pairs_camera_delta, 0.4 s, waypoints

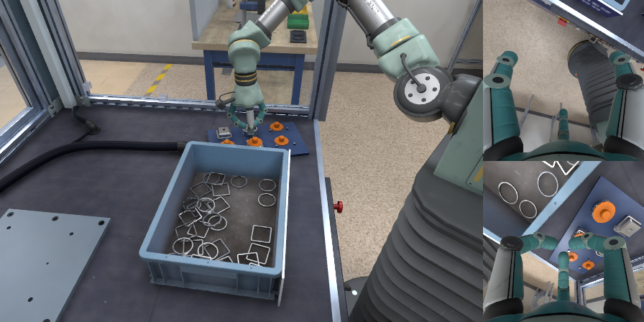R 24 -95 957, 7 79 61, -12 -60 79, 19, tips 0 -18 132, 15 9 133, -15 9 133. L 304 231 228, 1 76 65, -74 -44 51, 142, tips 0 82 147, 71 -41 147, -71 -41 147. Base. Camera 703, 0 -76 -65

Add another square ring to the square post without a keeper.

R: position x=-4 y=+75 z=-81 rotation rx=-3.0 ry=-19.4 rz=-19.0 grip=+1 thumb thumb_x=+0 thumb_y=+1 thumb_z=+0 index index_x=+1 index_y=-1 index_z=+0 middle middle_x=-1 middle_y=+0 middle_z=+0 | L: position x=+0 y=+0 z=+0
